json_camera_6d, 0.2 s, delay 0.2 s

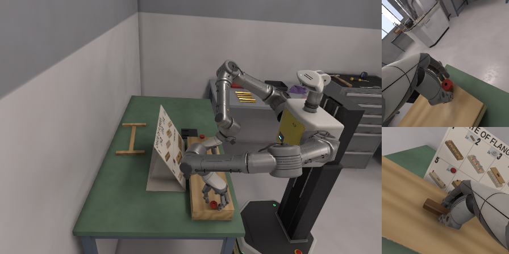R 81 187 1239, -7 92 38, -100 -4 -8, 16, tips 16 33 134, 25 65 135, 7 66 135, -11 66 130. L 95 321 1002, -7 86 50, -90 -27 34, 39, tips 14 -23 134, 26 -79 136, 7 -78 135, -11 -44 71. Base. Camera 866, 7 -86 -51
{"right": {"position": [0.081, 0.187, 1.239], "rotation": [0.062, 0.388, -0.920, -0.996, -0.038, -0.083], "gripper": 0.016, "thumb": [0.016, 0.033, 0.134], "index": [0.025, 0.065, 0.135], "middle": [0.007, 0.066, 0.135], "ring": [-0.011, 0.066, 0.130]}, "left": {"position": [0.095, 0.321, 1.002], "rotation": [-0.427, 0.429, -0.796, -0.901, -0.274, 0.336], "gripper": 0.039, "thumb": [0.014, -0.023, 0.134], "index": [0.026, -0.079, 0.136], "middle": [0.007, -0.078, 0.135], "ring": [-0.011, -0.044, 0.071]}, "base": [0.000, 0.000, 0.000]}

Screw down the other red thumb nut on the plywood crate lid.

{"right": {"position": [0.082, 0.192, 1.241], "rotation": [0.061, 0.390, -0.919, -0.996, -0.034, -0.081], "gripper": 0.001, "thumb": [0.010, 0.068, 0.119], "index": [0.022, 0.045, 0.127], "middle": [0.006, 0.055, 0.131], "ring": [-0.010, 0.059, 0.127]}, "left": {"position": [0.095, 0.322, 1.002], "rotation": [0.047, 0.510, -0.859, -0.996, -0.036, -0.076], "gripper": 0.039, "thumb": [0.014, -0.023, 0.134], "index": [0.026, -0.078, 0.136], "middle": [0.007, -0.078, 0.135], "ring": [-0.011, -0.044, 0.071]}, "base": [0.000, 0.000, 0.000]}
